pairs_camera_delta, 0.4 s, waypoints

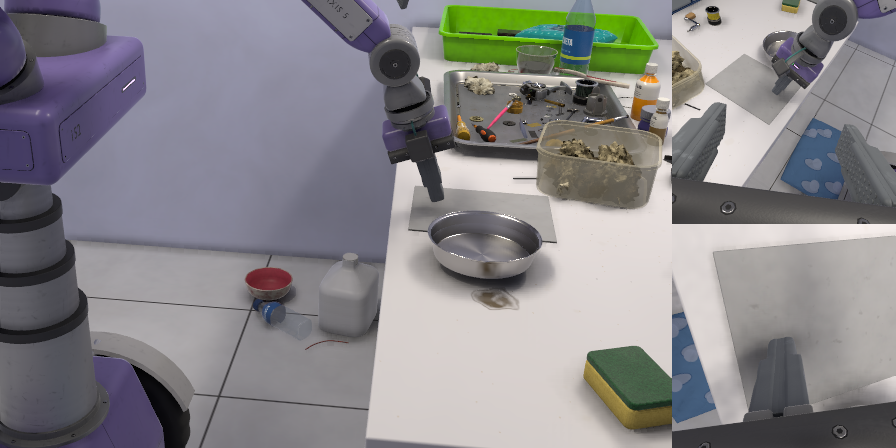R 149 -50 1288, 32 81 50, 95 -24 -21, 0. L 60 -360 1392, 30 82 -49, -94 17 -29, 94. Camera 551, 3 -90 -44

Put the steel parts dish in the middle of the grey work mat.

R: position x=-6 y=-14 z=-32 rotation rx=-0.1 ry=+2.3 rz=+1.2 grip=+39
